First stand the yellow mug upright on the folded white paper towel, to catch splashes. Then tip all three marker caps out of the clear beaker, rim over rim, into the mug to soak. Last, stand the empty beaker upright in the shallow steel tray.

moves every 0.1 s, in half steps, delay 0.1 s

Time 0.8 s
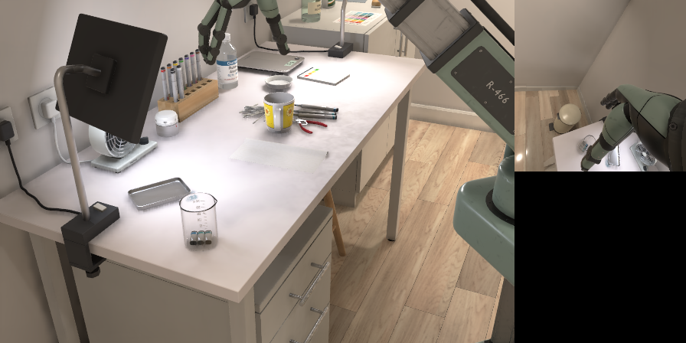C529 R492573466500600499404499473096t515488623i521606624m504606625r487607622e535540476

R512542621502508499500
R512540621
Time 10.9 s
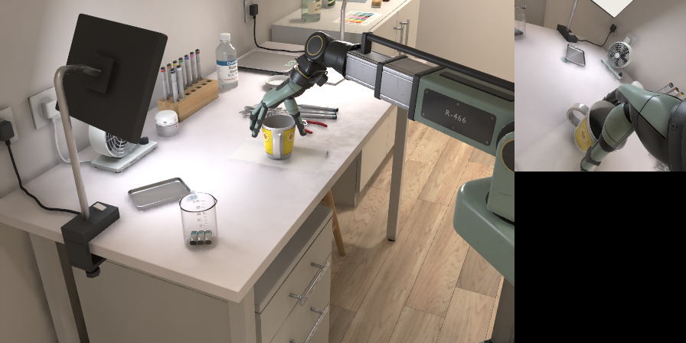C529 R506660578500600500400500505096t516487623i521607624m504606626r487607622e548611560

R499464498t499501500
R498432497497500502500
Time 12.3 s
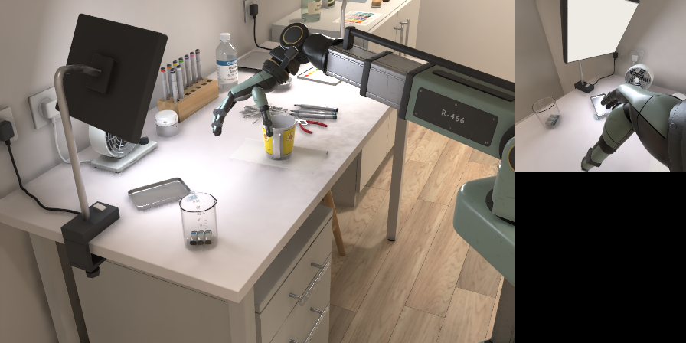C529 R485640539490583445401498515096t515488623i521606624m504606626r487607622e536603548

R441514391454508506500
R447528399458506508500
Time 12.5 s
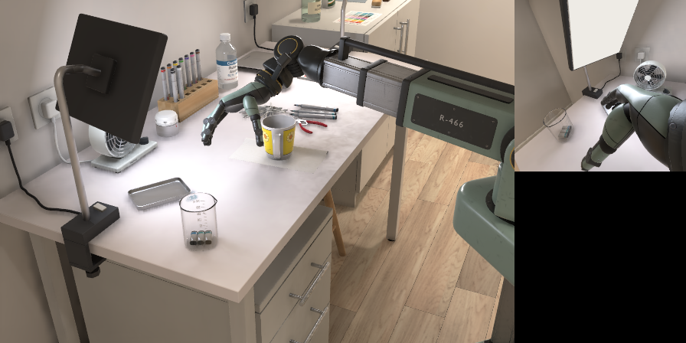C529 R480641528487574434402498517096t515488623i521606624m504606626r487607622e533608543

R454548411462506507500
R468564434471506505500
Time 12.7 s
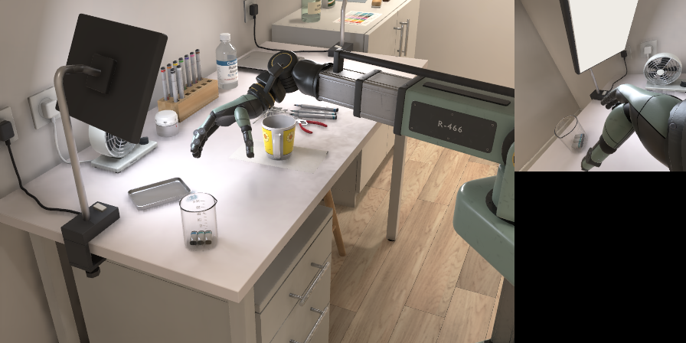C529 R474643516484562423402499520096t515488623i521606624m504606626r487607622e530613538

R481568457477506503500
R490554475484504502500
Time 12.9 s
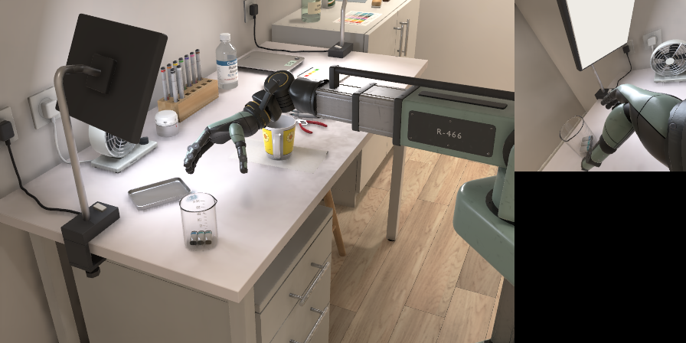C529 R471649510482554418402500521096t515488623i521606624m504606626r487607622e528621534

R497530490
hold
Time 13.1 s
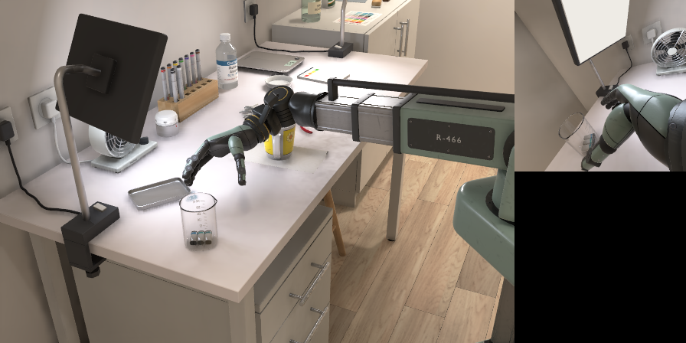C529 R471653508481550416403500522096t515488623i521606624m504606626r487607622e528628532

hold
hold
hold
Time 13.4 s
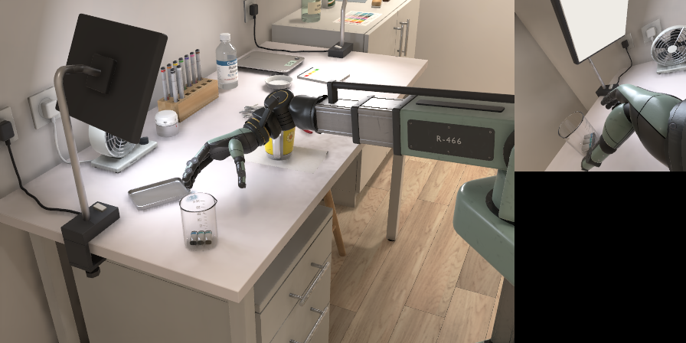C529 R471654508480550415403500523096t515488623i521606624m504606626r487607622e528629532

hold
R500500500
hold
hold
R498500501
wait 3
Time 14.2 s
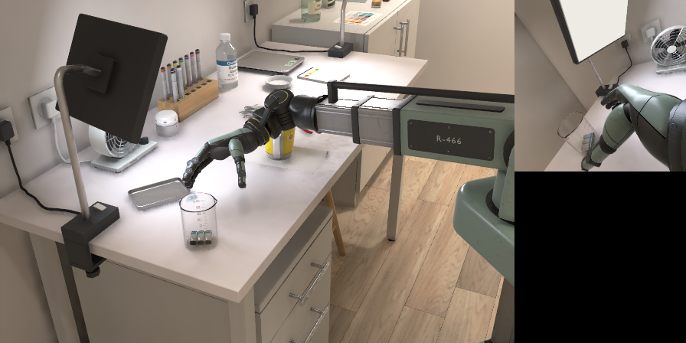C529 R471654509480550416403500523096t515488623i521606624m504606626r487607622e528629532

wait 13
R495506484t500505502i500495502m500497500r500497500
R490516465m500495500r500495500
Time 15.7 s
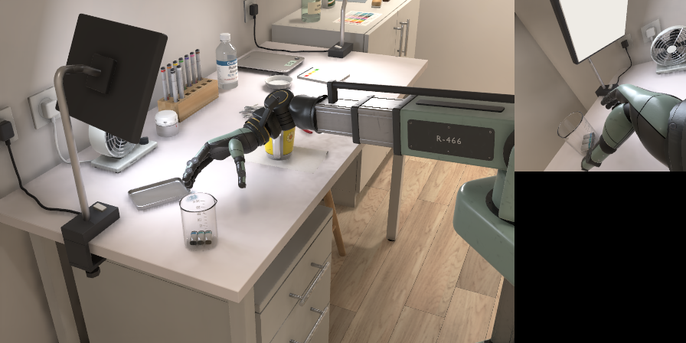C529 R471654509480550416403500523096t515488623i521606624m504606626r487607622e528629532

R483526444
R479530432t500505501i500497501m500501500r500497500
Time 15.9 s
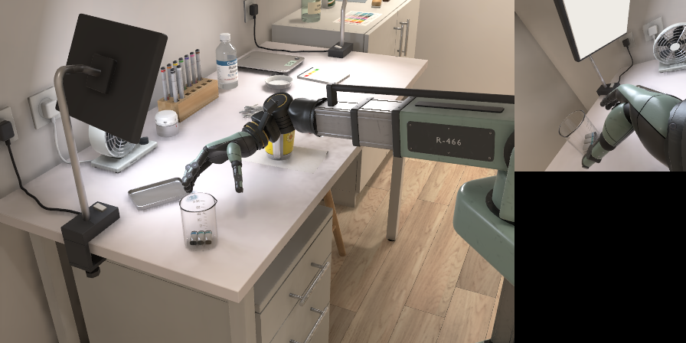C529 R470656505480550416403500523096t515492624i521602625m504603626r488603622e527630530

R479530432t500510502i500495501m500501500
R480526437t500501500i500501500m499500500
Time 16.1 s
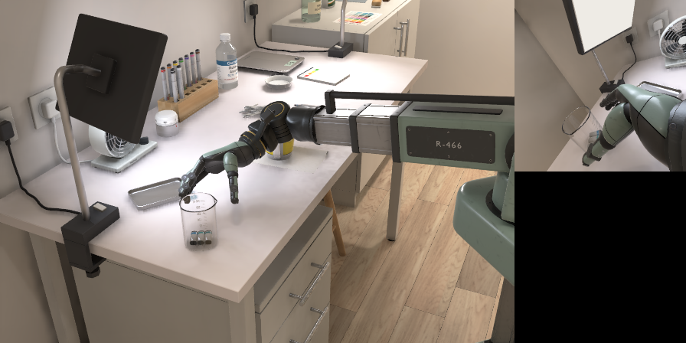C529 R468658500480550415403500523093t515493625i521601626m504602626r488602622e526632525

R486522450t500505501i500498500m500496500
R488516463t500494499i500503499m500498500
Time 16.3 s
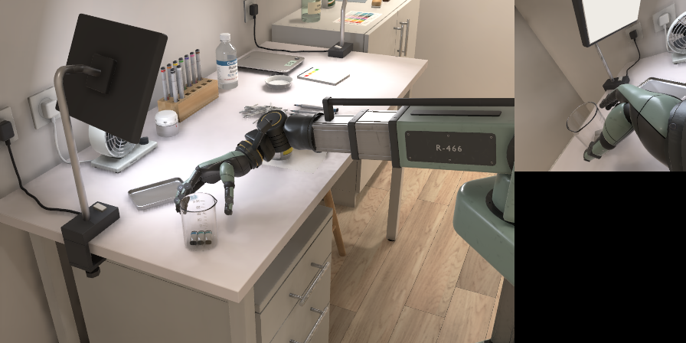C529 R466661493480550415403500523089t515498625i521599626m504603626r488601622e525634520

R494510479
hold
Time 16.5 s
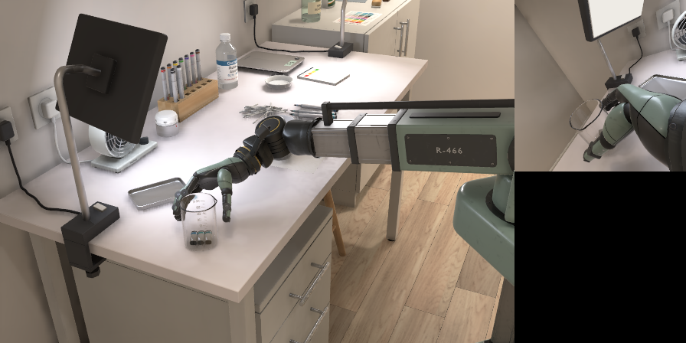C529 R465663490480550416403500523089t515496625i521599626m504601626r488601622e524636517

hold
hold
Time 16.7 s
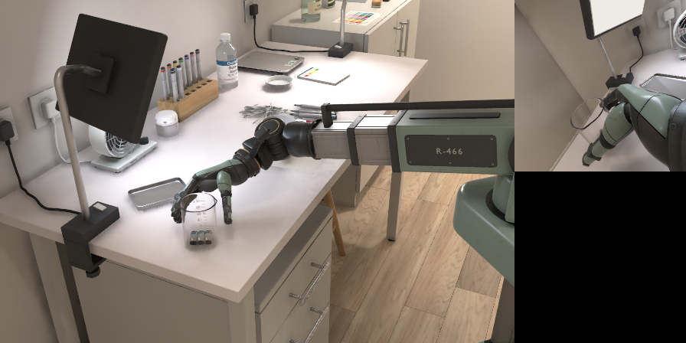C529 R465663490480550416403500523093t515493624i521601625m504601626r488601622e524636516

Rt501500500i500498500m500499500r500499500
Rt500504500i500495500m500496500r500496500
Rt500504500r500496500
Rt500504500i500496500m500496500r500496500
